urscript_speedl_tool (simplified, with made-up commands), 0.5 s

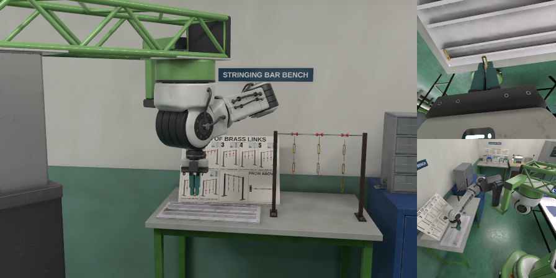R -51 419 1511, -1 99 -12, 99 0 -12, 7. Base. Camera 1337, 0 14 99, 100 0 0

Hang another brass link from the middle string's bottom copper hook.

speedl(in_tool([-0.026, 0.211, -0.039, 0.00, 0.70, 0.02]), a=5)
rq_move(254)
set_base([0.000, 0.000, 0.000])
